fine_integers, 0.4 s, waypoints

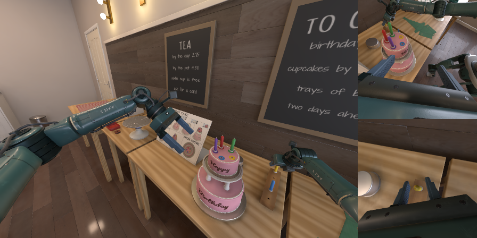R 718 -422 75, 59 -6 -81, -10 -100 0, 40. L 471 61 346, -12 -76 -64, -99 16 0, 110. Base. Camera 120 17 575, 90 17 -40, 19 -98 0
71820,-42173,7452,29502,-1402,9646,3982,47054,6116,34569,15369,-18092,7286,11000,0,0,0

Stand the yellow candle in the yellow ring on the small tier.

71868,-42233,7414,29483,-1524,9621,0,47072,6127,34551,15370,-18086,7284,11000,3,24,-1
